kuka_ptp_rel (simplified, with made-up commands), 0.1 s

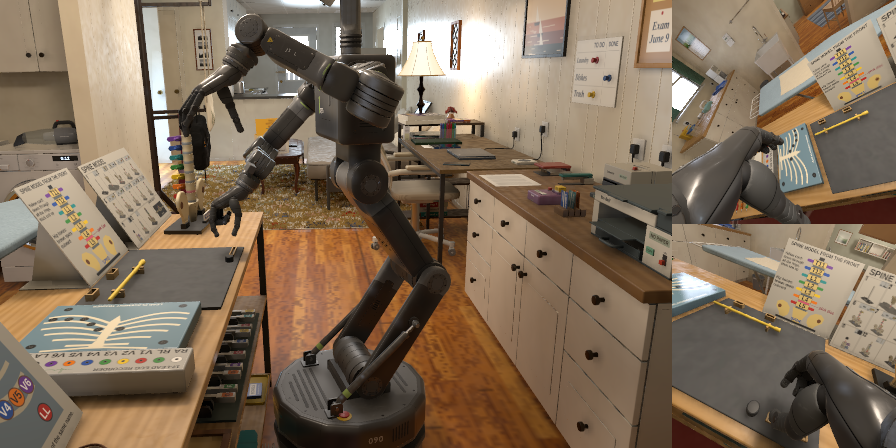R joints 42 16 -82 104 5 -82 104, 384 52 844, 8 34 -94, 98 -22 0, 20, tips 15 22 124, 15 71 126, 6 43 74, -10 40 66, -22 39 60. L joints 70 74 -44 117 72 -89 36, 417 347 1169, -1 4 -100, -100 0 1, 96, tips 15 12 123, 21 -106 124, 4 -106 125, -13 -107 122, -28 -104 102. Torso joints 366. Base. Camera 512 1616 1297, -27 -92 -27, -96 29 -2

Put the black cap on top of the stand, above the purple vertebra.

R: PTP_REL {A1 -0.52, A2 -1.02, A3 -0.13, A4 -0.96, A5 -0.73, A6 -0.59, A7 0.69}
